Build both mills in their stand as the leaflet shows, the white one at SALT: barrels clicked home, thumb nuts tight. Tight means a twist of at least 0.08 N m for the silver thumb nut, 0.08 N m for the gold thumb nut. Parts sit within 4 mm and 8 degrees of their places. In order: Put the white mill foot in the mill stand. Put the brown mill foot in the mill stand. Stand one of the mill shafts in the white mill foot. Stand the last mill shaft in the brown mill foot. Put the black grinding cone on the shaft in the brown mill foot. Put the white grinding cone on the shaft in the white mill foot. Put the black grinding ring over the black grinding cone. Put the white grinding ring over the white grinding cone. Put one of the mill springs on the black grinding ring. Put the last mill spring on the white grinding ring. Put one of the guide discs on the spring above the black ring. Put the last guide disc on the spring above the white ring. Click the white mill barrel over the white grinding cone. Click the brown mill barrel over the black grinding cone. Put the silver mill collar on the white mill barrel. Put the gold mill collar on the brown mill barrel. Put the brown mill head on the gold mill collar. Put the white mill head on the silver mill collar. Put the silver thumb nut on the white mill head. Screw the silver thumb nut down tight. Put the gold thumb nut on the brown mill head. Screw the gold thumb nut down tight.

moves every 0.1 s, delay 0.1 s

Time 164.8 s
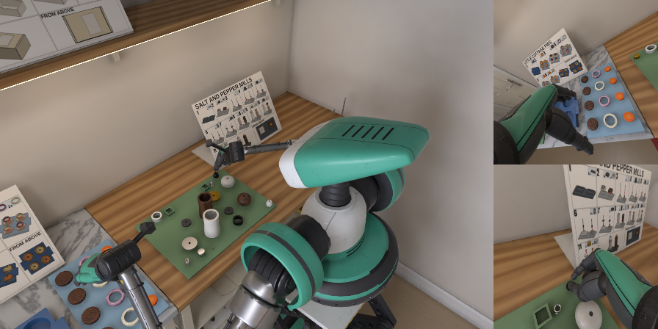C541 R464740527456590503506500600000t515536624i516556625m506544573r490540565l479539558e568698511 L412696368499600500588501453096t515512623i521394624m504394625r487393622l472396602e470713316

Rt500505500i501494500
Rt500494500i499506499
Rt500487500i498516500
Rt500482500i498519499
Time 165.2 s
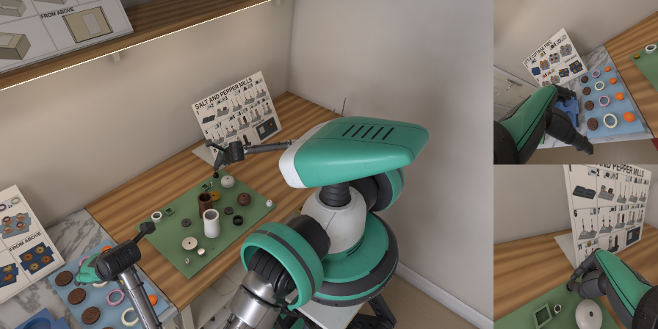C541 R464740527456590503506500600000t515536625i516556626m506544574r490540566l478539559e568698511 L412696368499600500588501453096t515512623i521394624m504394625r487393622l472396602e470713316

Ri499514500
hold
hold
hold
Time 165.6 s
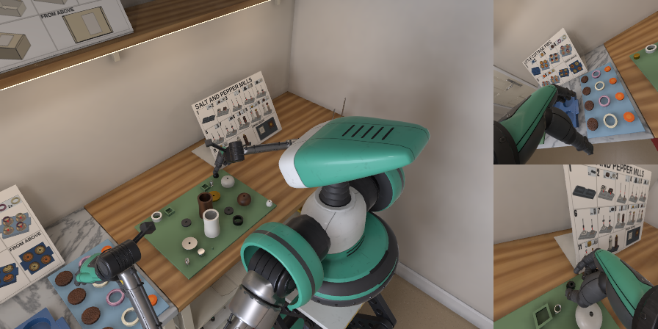C541 R464740527456590503506500600022t515521624i515573626m506544574r490540566l478539559e568698511 L412696368499600500588501453096t515512623i521394624m504394625r487393622l472396602e470713316

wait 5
R501500501500496500500
R502500502500492500500
R504501503500487500500
R504501504500484500500
